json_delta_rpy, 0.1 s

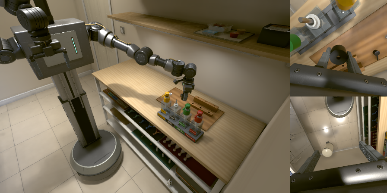R 373 -102 510, 0 0 -100, 0 100 0, 110. L 666 544 174, -2 -2 -100, -68 73 0, 42. Base. Camera 1110 -192 819, -60 51 -61, 66 75 -2

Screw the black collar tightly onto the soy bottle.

{"left": {"position": {"x": 4.5, "y": -10.1, "z": 6.6}, "rotation": {"roll": 0.5, "pitch": -0.1, "yaw": 6.8}, "grip": 0.30}}
